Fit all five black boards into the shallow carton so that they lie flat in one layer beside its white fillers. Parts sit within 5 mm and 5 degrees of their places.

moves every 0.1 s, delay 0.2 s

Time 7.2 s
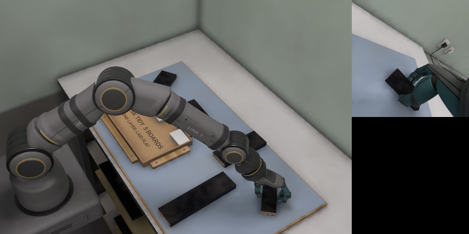C545 R559744421500600500598500482042t513514605i518568606m504569605e465659431

Rt500506500m500495500
Rm500495500
Rt500504500i500495500m500495500
Rt500504500i500495500m500495500
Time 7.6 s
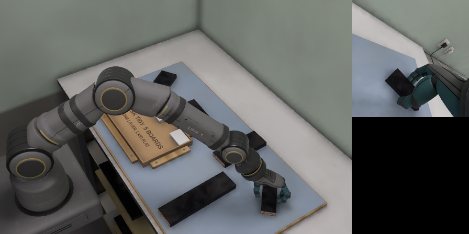C545 R559744421500600500598500482042t513512605i518567606m504566605e465659431

Rt500504500i500494500m499500500
Rt500503500i500498500m500499500
Rt501510498i500494499m500497499
Rt501517496i500489497m500494498
Rt501520495i500487497m500493498
R500496500t501520495i499486497m500492498
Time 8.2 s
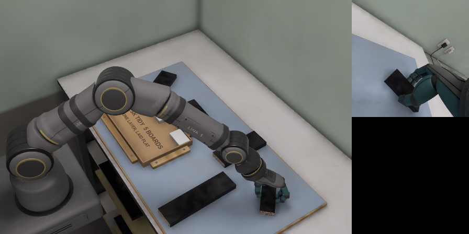C545 R559744421500600500598500482035t513515605i518563606m503563605e465659431

R500489500
R500481500
R500475500
R500477500
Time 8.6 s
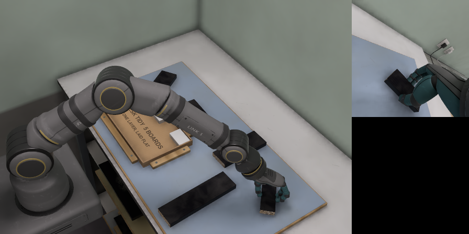C545 R559743421500600500598500482033t512516604i517562605m503562605e465659431

R500484500
hold
hold
hold
